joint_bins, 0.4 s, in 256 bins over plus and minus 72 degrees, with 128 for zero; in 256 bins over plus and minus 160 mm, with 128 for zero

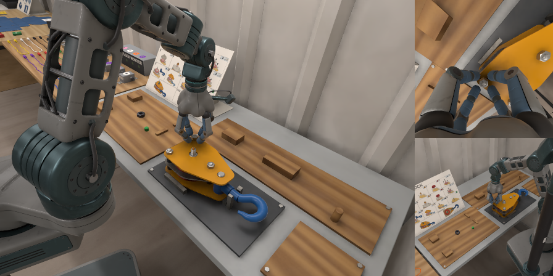R joints 39 -71 20 107 0 53 -163, 506 90 93, 0 0 -100, -97 -25 0, 30, tips 0 -24 157, 24 0 158, 0 24 157, -24 0 157. Torso joints 579. Base. Camera 252 -461 540, 38 70 -60, 90 -44 5

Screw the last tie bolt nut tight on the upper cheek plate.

128 128 128 128 128 128 128 30 128 132 128 124 128 128 128 125 128 132 128 128 128 128 128 128
